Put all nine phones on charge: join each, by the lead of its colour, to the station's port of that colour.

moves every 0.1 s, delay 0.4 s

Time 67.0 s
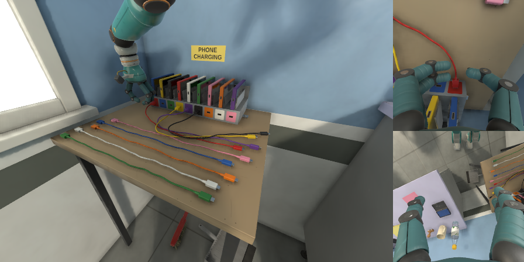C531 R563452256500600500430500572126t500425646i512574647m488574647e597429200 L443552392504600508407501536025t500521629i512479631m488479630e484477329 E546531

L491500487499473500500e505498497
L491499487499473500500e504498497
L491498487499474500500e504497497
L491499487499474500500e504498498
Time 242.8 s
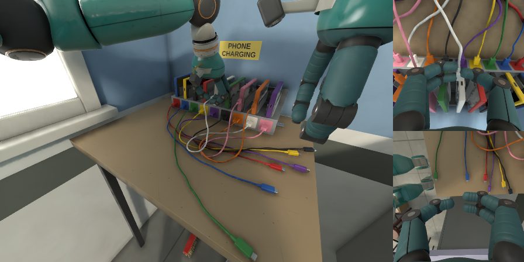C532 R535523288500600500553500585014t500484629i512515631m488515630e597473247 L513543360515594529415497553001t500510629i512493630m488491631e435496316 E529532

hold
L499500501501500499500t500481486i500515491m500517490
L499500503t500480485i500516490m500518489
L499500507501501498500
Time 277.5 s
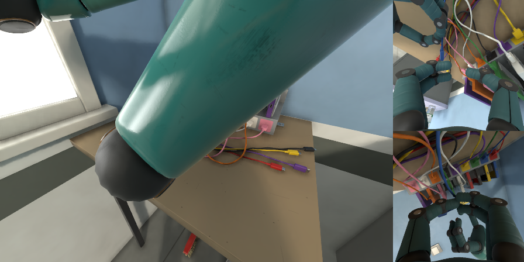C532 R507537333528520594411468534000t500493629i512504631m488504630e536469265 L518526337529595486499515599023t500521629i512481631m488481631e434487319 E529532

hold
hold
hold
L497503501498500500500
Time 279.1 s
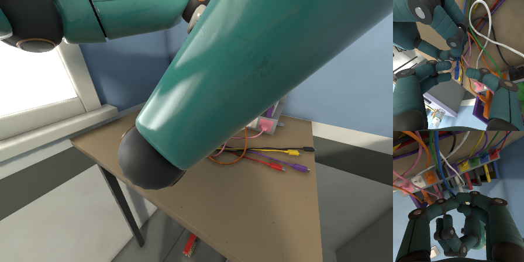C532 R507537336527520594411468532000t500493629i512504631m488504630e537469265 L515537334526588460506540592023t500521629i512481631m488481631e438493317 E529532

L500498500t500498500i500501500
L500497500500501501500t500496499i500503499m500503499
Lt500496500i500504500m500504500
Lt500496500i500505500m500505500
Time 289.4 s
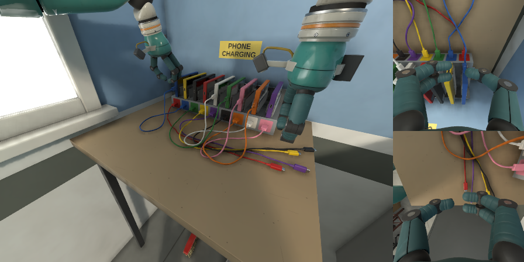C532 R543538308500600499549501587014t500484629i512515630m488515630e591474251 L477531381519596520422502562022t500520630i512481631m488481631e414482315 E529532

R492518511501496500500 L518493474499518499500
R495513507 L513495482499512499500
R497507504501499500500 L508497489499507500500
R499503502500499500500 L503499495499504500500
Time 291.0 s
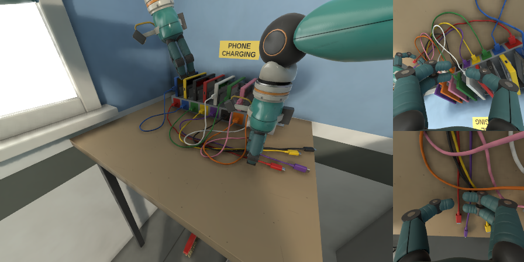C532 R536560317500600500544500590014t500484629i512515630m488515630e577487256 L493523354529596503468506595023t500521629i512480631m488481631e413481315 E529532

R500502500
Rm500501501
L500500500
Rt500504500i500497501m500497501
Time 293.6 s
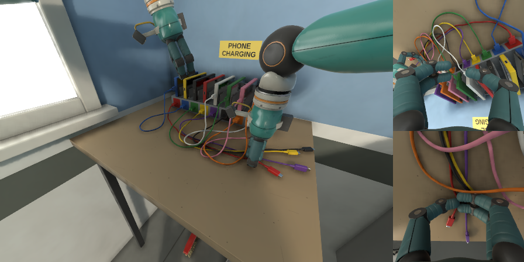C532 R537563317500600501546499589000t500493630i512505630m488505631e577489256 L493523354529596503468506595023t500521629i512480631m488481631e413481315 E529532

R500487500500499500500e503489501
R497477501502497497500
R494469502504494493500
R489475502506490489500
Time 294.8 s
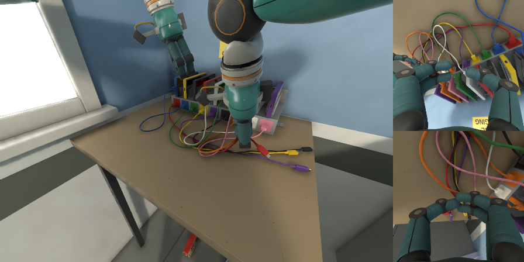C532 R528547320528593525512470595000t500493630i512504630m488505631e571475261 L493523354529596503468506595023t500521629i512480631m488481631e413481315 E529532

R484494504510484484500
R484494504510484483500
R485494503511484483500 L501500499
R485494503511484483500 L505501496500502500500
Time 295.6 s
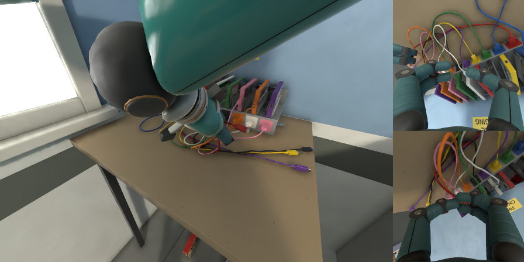C532 R515541324544556570447453571000t500494630i512504630m488505631e551469265 L493523354529596503468506595023t500521629i512480631m488481631e413481315 E529532

R490496512510486485500 L541505473496514499500
R495499516507490489500 L537504475497513499500
R500501518504494494500 L531503479497511499500
R502502515501497498500 L521502486498507499500
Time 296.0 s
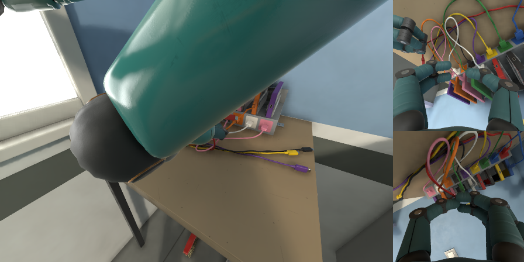C532 R509538327535533588421460547000t500494630i512504630m488505631e542467266 L505524346530595495482510598023t500521629i512480631m488481631e420483317 E529532

R502503510 L513502491499505500500
R502501505500500500500e498499500 L506501496
hold
L500500500
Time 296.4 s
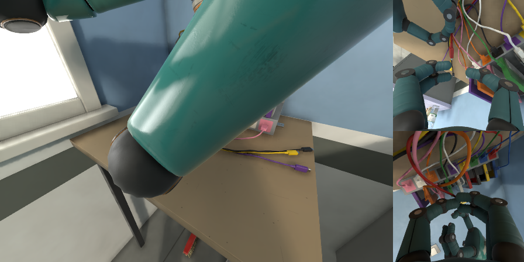C532 R507537334527520594411468532000t500494630i512504630m488505631e537469265 L520526336529595485501515599023t500521629i512480631m488481631e434486319 E529532

hold
hold
hold
hold
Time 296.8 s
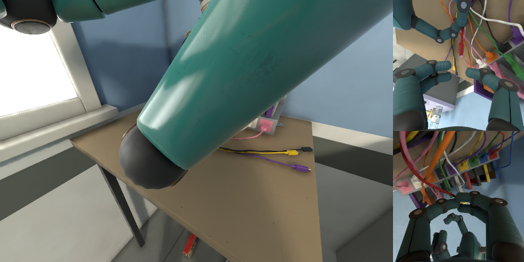C532 R507537336527520594411468532000t500494630i512504630m488505631e537469265 L522526335528595484504516599023t500521629i512480631m488481631e437487319 E529532

hold
L498502500498500500500
L497504501495500501500
L494507502492499502500
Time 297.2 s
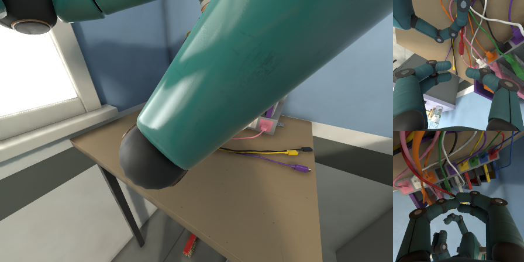C532 R507537336527520594411468532000t500494630i512504630m488505631e537469265 L522526335529594484504516599023t500521629i512480631m488481631e437487319 E529532

L492509503489498503500
L490512504486499504500
L489513504485499504500
L490515501486498504500
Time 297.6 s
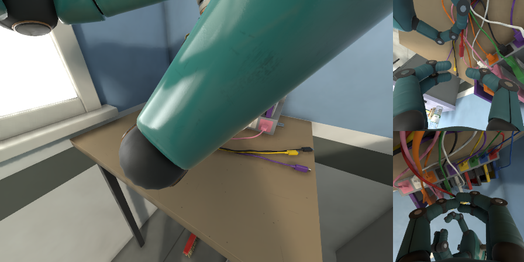C532 R507537336527520594411468532000t500494630i512504630m488505631e537469265 L521528335527593477503523597023t500521629i512480631m488481631e438488319 E529532

L493516499488498503500
L497513498493500502500
L500509497
L501506497500500500500
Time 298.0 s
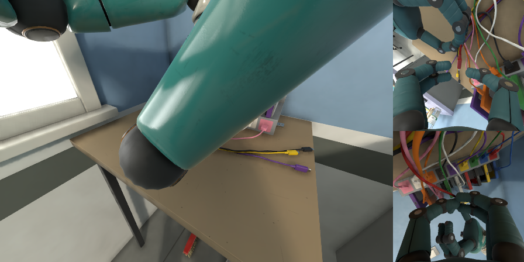C532 R507537336527520594411468532000t500494630i512504630m488505631e537469265 L517532336524589461499541591023t500521629i512480631m488481631e440489318 E529532

L501505497
hold
hold
hold
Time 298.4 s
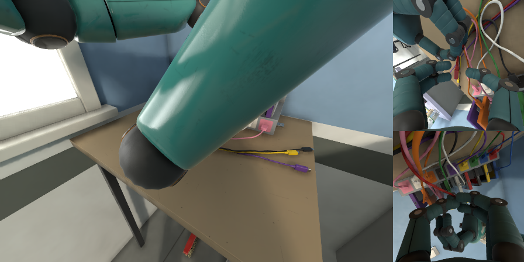C532 R507537336527520594411468532000t500494630i512504630m488505631e537469265 L515537335522585453497549587023t500521629i512480631m488481631e443492317 E529532

L499498500500500501500t500497500i500501500m500501500
L498496500500501503500t500495499i500503499m500503499
Lt500498499i500501499m500501499
Lt500496499i500503499m500503499
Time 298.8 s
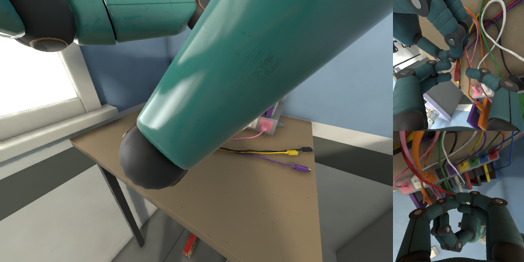C532 R507537336527520594411468532000t500494630i512504630m488505631e537469265 L516538334522585453497549587023t500521629i512480631m488481631e443493317 E529532

Lt500501501i500500501m500500501
Lt500497501i500504501m500504501
Lt500497501i500504501m500504501
Lt500496500i500505500m500505500
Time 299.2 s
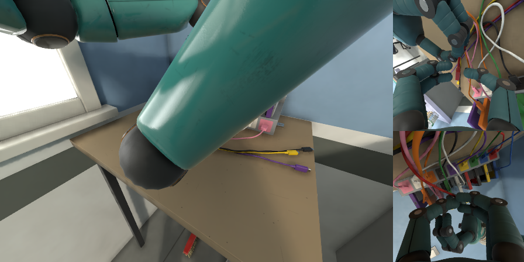C532 R507537336527520594411468532000t500494630i512504630m488505631e537469265 L515537334519586453497549587018t500517628i512482630m488482630e444492317 E529532

Lt500496500i500505500m500505500
Lt500497500i500505500m500505500
Lt500497500i500505500m500505500
Lt500502500i500505500m500501500
Li500506499
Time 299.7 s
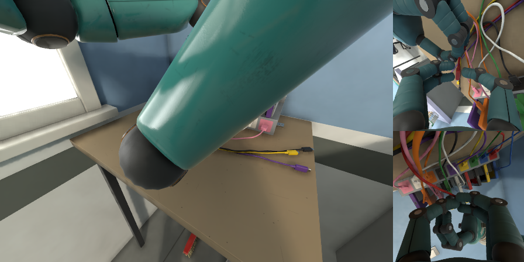C532 R507537336527520594411468532000t500494630i512504630m488505631e537469265 L515537334519586453497549587010t500513629i512487631m488487631e444492317 E529532

Lt500497498i500503498m500504498
Lt500490494i500506495m500508495
Lt500484491i500510493m500512493
Lt500484489i500512492m500513492
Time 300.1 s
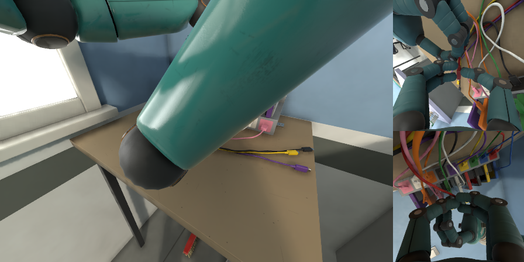C532 R507537336527520594411468532000t500494630i512504630m488505631e537469265 L515537334519586453497549587005t500514630i512492631m488490631e444492317 E529532

hold
Lt500484489
hold
hold
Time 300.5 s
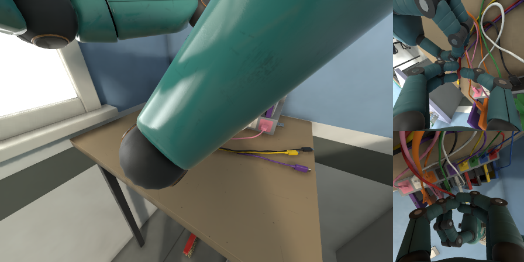C532 R507537336527520594411468532000t500494630i512504630m488505631e537469265 L515537334519586453497549587002t500511630i512493630m488492630e444492317 E529532

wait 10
R499500499m500492495
Rt500504496i500499498m500497497
R499500499t500496499i500506500m500505499
Rt500492500i500510500m500509500
Rt500491500i500511501m500510500
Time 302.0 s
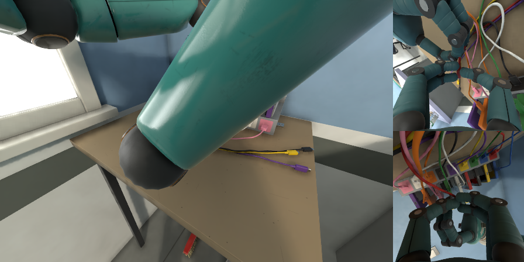C532 R507537336527520594411468532000t500494630i512504630m488505631e537469265 L515537334519586453497549587002t500511630i512493630m488492630e444492317 E529532

R500500499t500496501i500504501m500504501
R499499496t500497500i500503500m500504500
R499498493m500502500
R498497487500501501500i500502500
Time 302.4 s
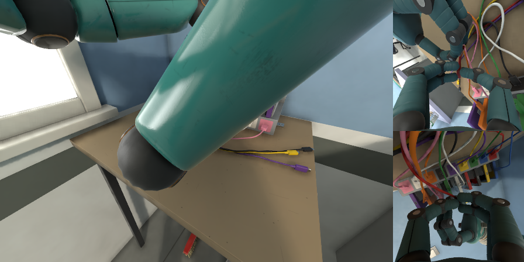C532 R507537336527520594411468532000t500491629i512508630m488508630e537469265 L515537334519586453497549587002t500511630i512493630m488492630e444492317 E529532

R497496481499502502500
R502495479496507507500
R508495479493512511500
R513496483491514514500e517492501
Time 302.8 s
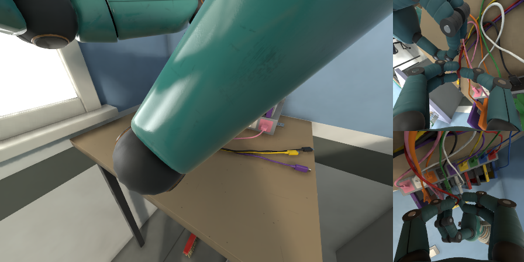C532 R507537333527520594411468532013t500485629i512514630m488515630e537468265 L515537334519586453497549587002t500511630i512493630m488492630e444492317 E529532

R516497488491516516500e521493501
R517497491491517517500e524496500
R518497491490517517500
R519497492490517517500
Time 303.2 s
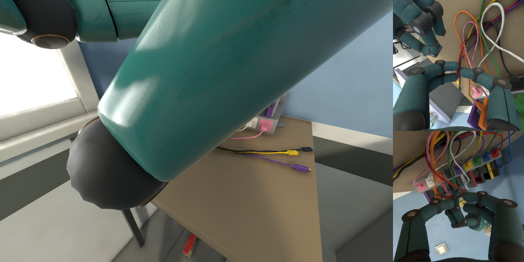C532 R508535325533528590418462542013t500484629i512515630m488515630e540466266 L515537334519586453497549587002t500511630i512493630m488492630e444492318 E529532

R519498492490517517500
R519498492490517517500
R519497492490516517500
R519498492490516517500
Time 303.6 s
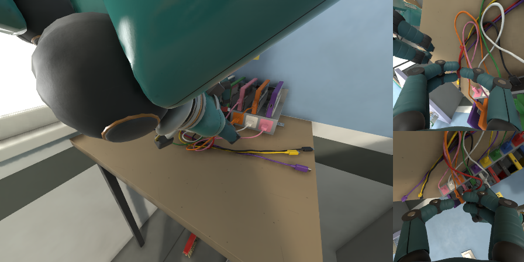C532 R515534319544551574443452567014t500484629i512515631m488515630e551464266 L515537334519586453497549587002t500511630i512493630m488492630e444491318 E529532

R519498492490517517500e527500492
R520498493490517516500 L497500497501497500500
R520498493490516516500 L493501493503493500500e478501500
R520498492490516517500 L486502487506488501500
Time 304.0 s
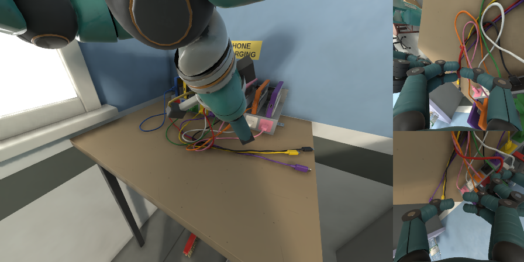C532 R525533315543575550479454586014t500484629i512515631m488515630e567465263 L515537334519586453497549587002t500511630i512493630m488492630e444492318 E529532

R520498492490517517500 L481503482508484501500
R520499491490517517500 L479503480509480501500
R520498492490516516500 L479502482510478501500
R517498493491514514500 L480502486511478501500
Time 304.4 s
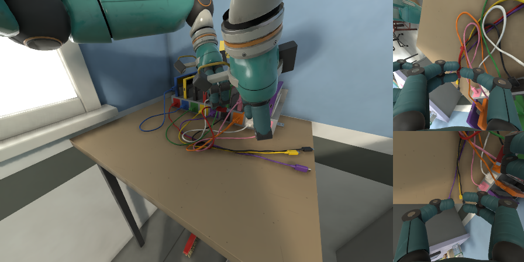C532 R532533311534589530509465593014t500484629i512515631m488515630e576465259 L514537332522587456492547588002t500511630i512493630m488492630e439492317 E529532

R515500494493512512500 L482502491511477501500
R511500496495508509500 L485500500510477501500
R507500498497505506500 L488499511510478501500
R503500499 L492498529510479501500
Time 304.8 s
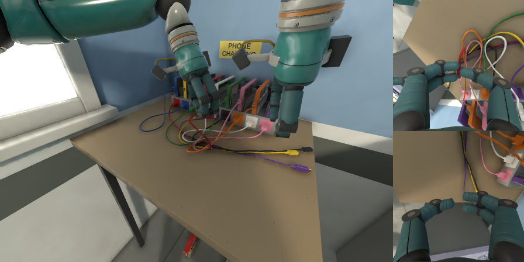C532 R540532307514599510539485591014t500484629i512515631m488515630e588469253 L505539325530593476466533588002t500511630i512493630m488492630e418493314 E529532

R501500499499501500500 L496497545509480501500
R500500500 L502496555507484501500
L506498558506488501500
L508500550504491500500
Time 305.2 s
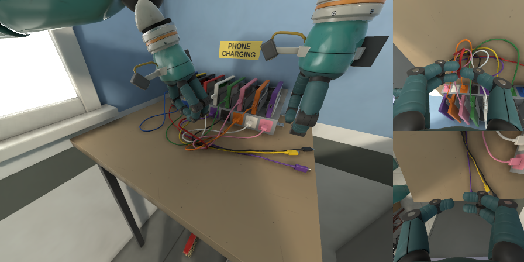C532 R545532305500600500553500585014t500484629i512515631m488515630e595472249 L498539327531595507434517573002t500511630i512493630m488492630e407491310 E529532

L508502538503494500500
L508505529502497500500
L509507522502498500500
L508507516
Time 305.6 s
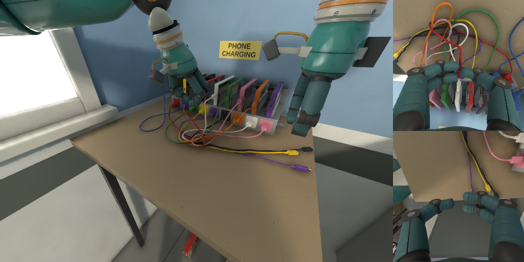C532 R545532305500600500553500585014t500484629i512515631m488515630e594472249 L498538349527594522420509559002t500511630i512493630m488492630e412490313 E529532

L507507513
L506506509
L504504505
hold
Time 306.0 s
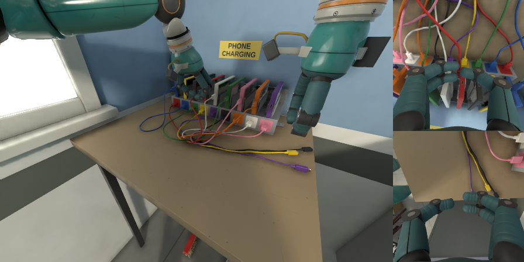C532 R545532305500600500553500585014t500484629i512515631m488515630e594472249 L502541364525593527416508553002t500511630i512493630m488492630e422492315 E529532

L500500501
hold
hold
hold
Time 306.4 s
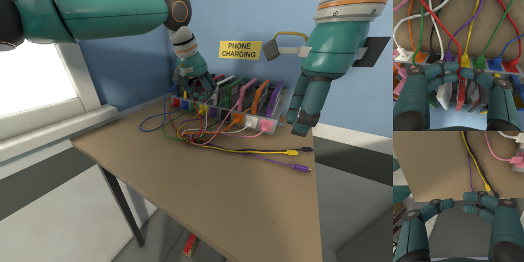C532 R545532305500600500553500585014t500484629i512515631m488515630e594472249 L504543367525593527416508553002t500511630i512493630m488492630e424492316 E529532

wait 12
L500500502
L499500504501500501500t500480484i500516490m500517490
L499499506502501502500t500479483i500516489m500518489
L499499508503501502500i500517489
L501499509
L502499507
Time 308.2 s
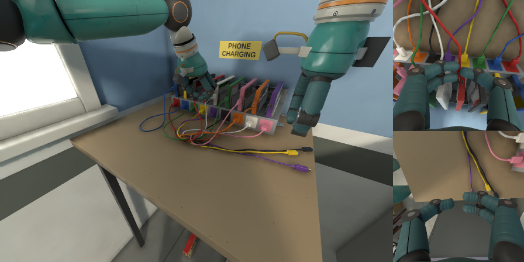C532 R545532305500600500553500585014t500484629i512515631m488515630e594472249 L504543367525593527416507553002t500511630i512493630m488492630e424492316 E529532

L503500505
L503500504
L502500504
L502500504
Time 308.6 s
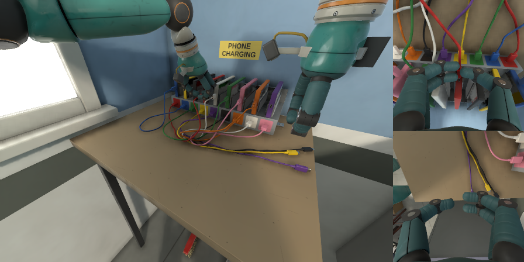C532 R545532305500600500553500585014t500484629i512515631m488515630e594472249 L504542371523593530416504554001t500511630i512493630m488492630e426492316 E529532

hold
hold
L503501504
L503501505501500500500
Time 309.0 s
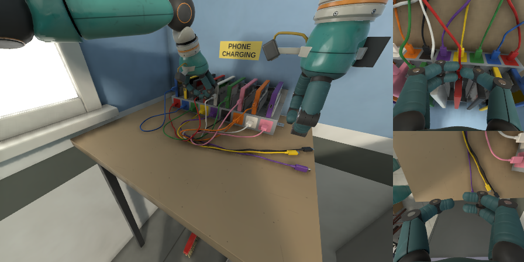C532 R545532305500600500553500585014t500484629i512515631m488515630e594472249 L505542372523593529416504554001t500511630i512493630m488492630e427492317 E529532

L504500506502500499500
L505500507
L505500508502500499500
hold
L504500507501501499500
L504500506
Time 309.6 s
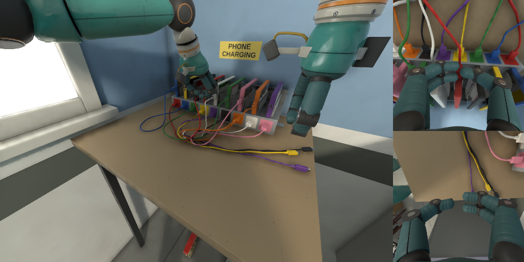C532 R545532305500600500553500585014t500484629i512515631m488515630e594472249 L505542373524592531416503554001t500511630i512494630m488492630e428492317 E529532

L504500506501500499500
hold
hold
L502500504t500480485i500515490m500516490
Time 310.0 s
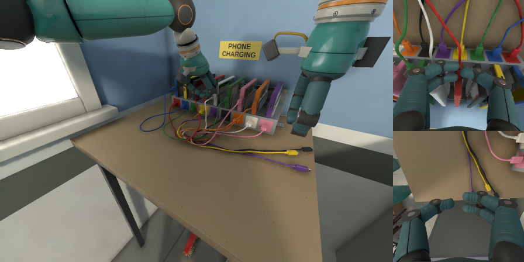C532 R545532305500600500553500585014t500484629i512515631m488515630e594472249 L506542373524592532417503555001t500511630i512494630m488492630e428492317 E529532

L501500502500500500500t500490492i500506495m500507495
L501500501t500501498i500495499m500497499
L500500500t500506500i500491501m500493501
L500500500t500506500i500490502m500492501
Lt500505500
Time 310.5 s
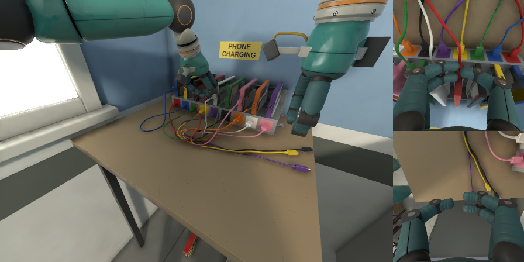C532 R545532305500600500553500585014t500484629i512515631m488515630e594472249 L506542373525591532416503555001t500511630i512494630m488492630e427492317 E529532

L500497499t500502500i500497500m500497500
L499493497i500499500
L496486494
Rt500496500i500504500m500504500 L494482490499501500500t500503500i500497500m500497500
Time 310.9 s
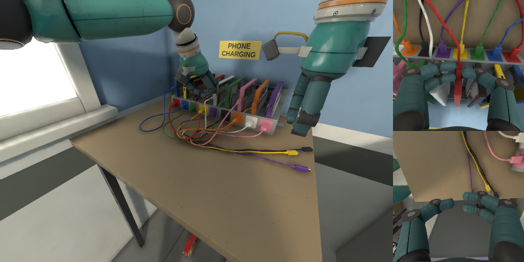C532 R545532305500600500553500585014t500484629i512515631m488515630e594472249 L505542373525591532416503555014t500516630i512485631m488486631e427492316 E529532

R502503503500497500500 L491479483499505501500
R506507506500493500500 L491479477498510501500m500497500
R512514511500487500500 L494483477497516502500
R517519517501482500500 L498488479496522502500
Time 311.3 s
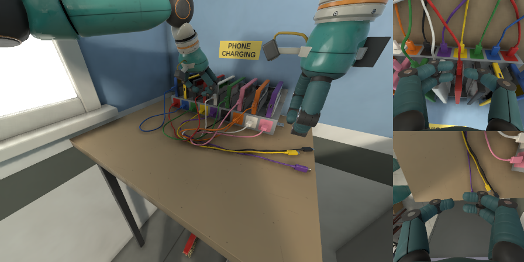C532 R545532305500600500553500585014t500484629i512515631m488515630e594472249 L505539372525591532416503555017t500517629i512484631m488484631e425491316 E529532

R521524521500478500500 L500491481496524502500
R523526523500477500500 L501492482496523502500
R521528523500477500500 L502493483496523503500
R519528521501480500500 L502494484497522502500
